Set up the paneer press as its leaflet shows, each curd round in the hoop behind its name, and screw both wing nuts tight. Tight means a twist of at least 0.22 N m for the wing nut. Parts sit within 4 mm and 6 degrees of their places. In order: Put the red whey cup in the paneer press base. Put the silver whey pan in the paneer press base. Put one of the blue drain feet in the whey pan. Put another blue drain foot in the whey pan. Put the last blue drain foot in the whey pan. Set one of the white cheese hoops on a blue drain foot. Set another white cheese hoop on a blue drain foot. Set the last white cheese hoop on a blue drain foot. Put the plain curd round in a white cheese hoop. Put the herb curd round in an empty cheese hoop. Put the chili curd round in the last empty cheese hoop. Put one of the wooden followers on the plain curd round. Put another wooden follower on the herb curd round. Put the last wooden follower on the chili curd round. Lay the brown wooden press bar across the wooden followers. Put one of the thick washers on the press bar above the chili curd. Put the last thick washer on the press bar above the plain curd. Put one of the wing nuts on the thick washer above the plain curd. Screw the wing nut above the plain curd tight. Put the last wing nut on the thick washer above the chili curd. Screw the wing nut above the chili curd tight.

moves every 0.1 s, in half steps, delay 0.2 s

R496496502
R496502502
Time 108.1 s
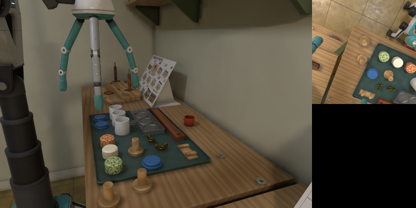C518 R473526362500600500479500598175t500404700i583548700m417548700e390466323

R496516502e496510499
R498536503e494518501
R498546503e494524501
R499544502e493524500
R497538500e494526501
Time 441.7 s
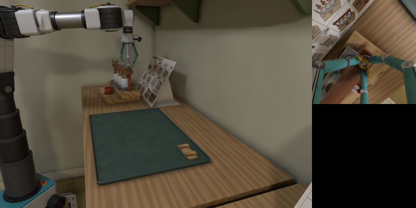C518 R462548582500600500416500446020t500485700i514509700m485509700e453481490

hold
Rt500510496i489493496m510494495
Rt500520492i477487490m522488489
R497498498500506500500t500521492i475486489m524487488
R497496498500542500500t500519493i477486490e500496497
R497496498500584500500i478485490m523486489
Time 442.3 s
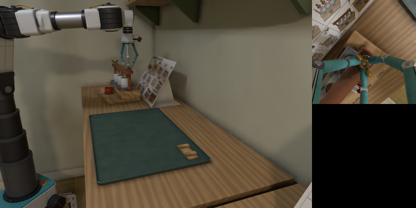C518 R461548582500600500416500446015t500487699i513508699m489506699e453481490

R497496498500618500500
R497496498500634500500t500521492i474484488m525483487e500496497
R497496498500640500500t500519493i477487490m521485490
R495496497500642500500t500521492i474485488m524483488
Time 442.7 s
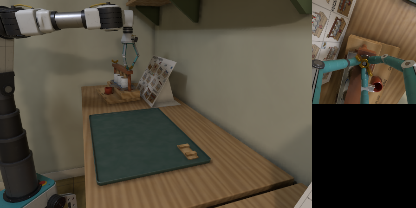C518 R461548582500600500400500491014t500487699i513507699m490507699e453481490

R495496497500642500500t500524491i470483486m527481486
R494496498498640499500t500527489i467481484m530479483e500498497
R494494498498640499500
R494494498500640500500i468481484m530478483
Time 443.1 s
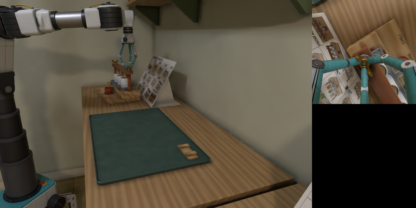C518 R462548582500600500426500567014t500487699i512508699m490507699e453480490

R494494498500640500500
R494494498500640500500e500498497
R493494500500636500500
R490494500500624500500t500526489i466483483m527476483
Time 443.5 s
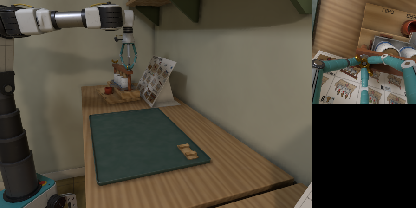C518 R462548581500600500497500600013t500487699i513507699m491508699e453480490

R489494502500588500500i463486483m523474484
R488494504500548500500i461488482m520473485
Ri459490483m518472486
R487494505m518471486
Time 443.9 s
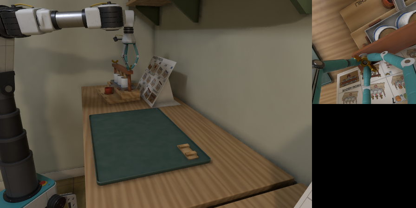C518 R463548581500600500558501581014t500488698i518503699m496509698e453480490

Rt501525490i458491482m518471485
Rt501524490m524483486
R491494509501508498500t501521492m525498489
R491494509501522498500
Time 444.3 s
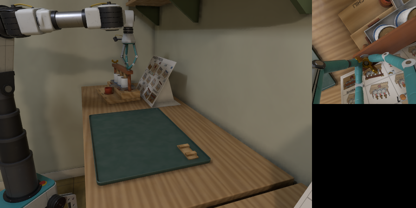C518 R462548580500600499561501579013t500490697i517507699m495490694e453480490

R490494510501530498500
R490494510500524500500t500523490
hold
Ri458488481
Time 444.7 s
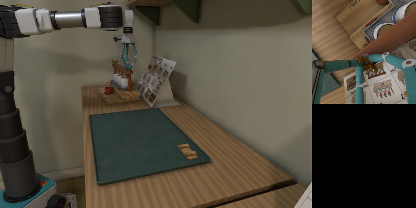C518 R462548580500600499569500572012t500491698i517507699m496492694e453480489

hold
hold
R492494511501488498500e499492502
R492494511503476500500t500517493i469488488m518496492
R494494513503478500500t500505498i489496497m506499498
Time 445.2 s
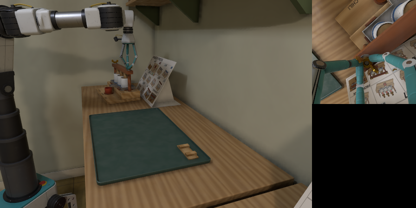C518 R462548580500600499572501570011t500491698i518508699m496493694e453480490

Rt500499500i501499500m499501500
R493494510500496500500t500499500i502500500m499502500
Rt500499499i502501500m498503500
Rt500499500i502502500m498504501
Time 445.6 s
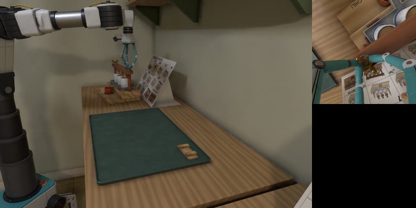C518 R462548580500600500564500577014t500489698i517508699m494491694e453479489

Rt500495500i505503500m494508502
Rt500486501i508506500m483517504
Rt500483501i506505500m480520504
Rt500483501i502503500m488516503
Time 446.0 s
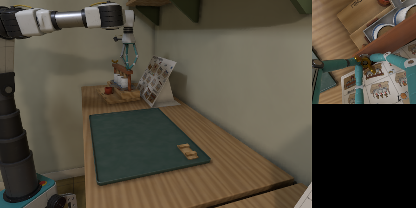C518 R462548581500600500564500577019t500486698i521510700m490494695e453479490

Rt500488501i498500500m498506501
Rt500492501m503500501
Rt500502501
Rt500506500i499500500
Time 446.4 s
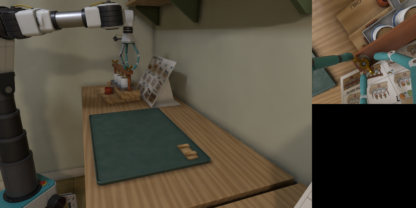C518 R461548582500600500563500577049t500467699i526514700m474515699e453479490

Rt500507500
hold
Rt500503500
hold
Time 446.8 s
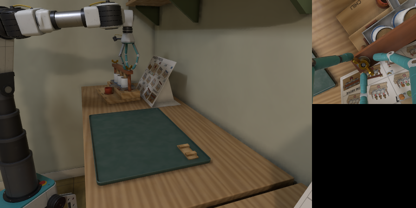C518 R461548582500600500563500577044t500470700i524514700m476513700e452479490

Rt500503499
Rt500504499
hold
Rt500504499
hold
R497488500t500498499i505503500m495503500
R497474500t500491499i510506500m490506500
R488452496t500483500i514508500m486509500
R472430488t500484500i512507500m488507500
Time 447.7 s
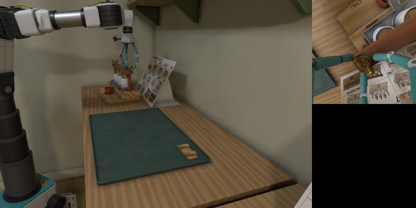C518 R461548581500600500563500577045t500471699i525514700m475514700e453479490

R447424475t500491501
R418432459t500498500
R397450449
R384464445t500501500
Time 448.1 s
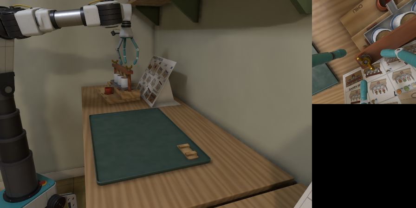C518 R458539580500600500563500577079t500453699i539523700m461523700e452477488

R395474450
R419482462
R449488476
R472494488
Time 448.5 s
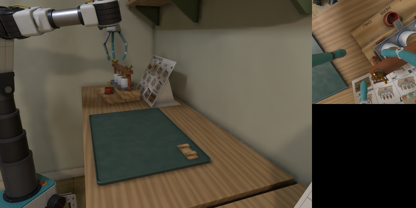C518 R441532571501600501563499578080t500454700i540523700m460523700e452476482

hold
hold
hold
hold
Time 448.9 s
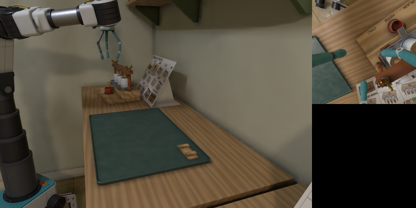C518 R434531568500600500563500577080t500454700i540523700m460523700e452476480

hold
hold
hold
hold
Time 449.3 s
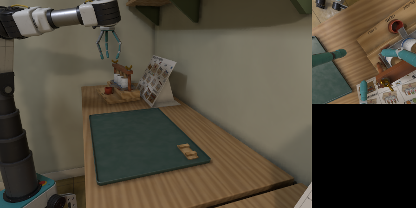C518 R434531568500600500563500577080t500454700i540523700m460523700e452476480

hold
hold
hold
hold
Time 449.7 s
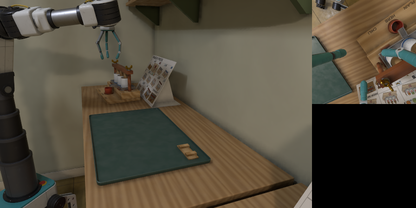C518 R434531568500600500563500577080t500454700i540523700m460523700e452476480

done
